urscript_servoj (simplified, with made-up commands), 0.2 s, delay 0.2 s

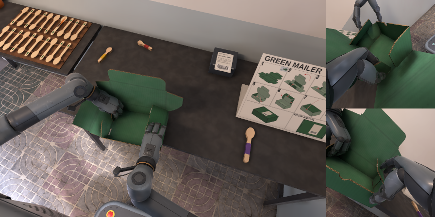R joints 18 48 -74 123 -42 -72 94, 471 -55 871, 52 4 -86, 85 6 52, 86, tips 17 -4 123, 29 101 124, 6 97 125, -17 96 121. L joints 23 47 -33 100 83 -65 -64, 544 155 807, 12 -6 -99, 3 100 -6, 0, tips 17 -38 122, 24 -53 125, 6 -51 124, -13 -49 120. Torso joints 668. Base. Camera 210 -183 1659, 45 15 -88, 32 -95 0
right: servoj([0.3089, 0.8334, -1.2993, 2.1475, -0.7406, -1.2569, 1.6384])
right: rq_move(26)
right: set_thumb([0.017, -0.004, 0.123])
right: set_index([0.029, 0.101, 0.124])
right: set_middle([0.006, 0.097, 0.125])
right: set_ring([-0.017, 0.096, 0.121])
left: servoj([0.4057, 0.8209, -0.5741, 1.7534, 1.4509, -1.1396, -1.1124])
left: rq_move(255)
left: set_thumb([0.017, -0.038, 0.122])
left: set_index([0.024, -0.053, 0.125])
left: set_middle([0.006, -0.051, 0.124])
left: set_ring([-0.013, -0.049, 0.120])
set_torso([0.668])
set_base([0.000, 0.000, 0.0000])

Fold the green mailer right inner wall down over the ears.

right: servoj([0.3050, 0.8677, -1.3042, 2.1110, -0.8279, -1.1720, 1.7015])
right: rq_move(76)
right: set_thumb([0.017, -0.005, 0.123])
right: set_index([0.027, 0.079, 0.124])
right: set_middle([0.006, 0.077, 0.125])
right: set_ring([-0.015, 0.077, 0.121])
left: servoj([0.4099, 0.8068, -0.5859, 1.7201, 1.4556, -1.1415, -1.1318])
left: set_thumb([0.019, -0.054, 0.117])
left: set_index([0.023, -0.043, 0.120])
left: set_middle([0.006, -0.047, 0.122])
left: set_ring([-0.013, -0.049, 0.119])
set_base([0.000, 0.000, -0.0006])
